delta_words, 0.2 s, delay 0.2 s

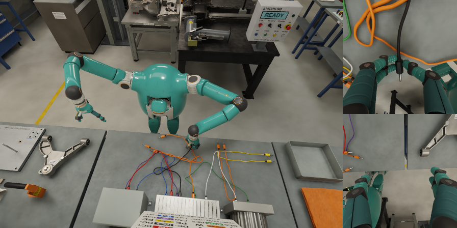R -485 827 575, -1 100 1, -100 -1 8, 126, tips 0 -75 146, 12 74 147, -12 74 147. L 148 1095 536, 6 99 9, -80 0 60, 10, tips 0 13 144, 12 -13 145, -12 -14 146. Base. Camera 1972, 0 80 60, 100 0 0

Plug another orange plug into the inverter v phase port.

R right 0t500500500i500500500m500500500 L left 40 up 5 away 11 ccw 41 close 10t500483492i500513495m500514495
